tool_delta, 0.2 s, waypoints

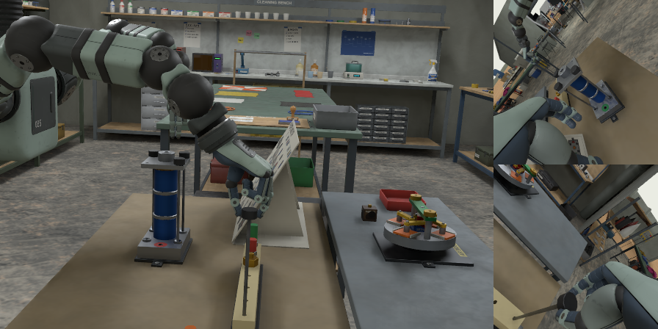R 17 265 890, 0 100 0, 99 0 -14, 11, tips 13 22 104, 13 54 105, 5 37 55, -8 34 50. L -181 251 1539, 0 100 0, -21 0 98, 52, tips 12 -7 105, 20 -71 105, 5 -71 105, -9 -34 55. Base. Camera 502, 1 21 98, 100 -4 0

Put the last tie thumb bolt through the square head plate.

R500500458499501481489t501516495i502485495m500500498r500500499 L500500500500500500501t500500500i500499500m500499500r500500500 B500500500
